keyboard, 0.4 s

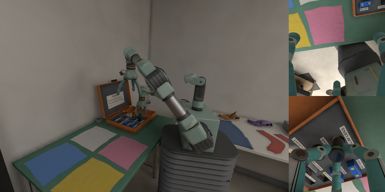R -22 522 1138, -8 100 2, 1 2 -100, 27, tips 0 -21 146, 18 10 146, -20 11 146. L -81 226 841, 0 100 0, 15 0 99, 142, tips 0 82 147, 71 -41 147, -71 -41 147. Base. Camera 622, 1 28 96, 100 -4 0

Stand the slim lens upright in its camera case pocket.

R> f3 s1 i1 x15
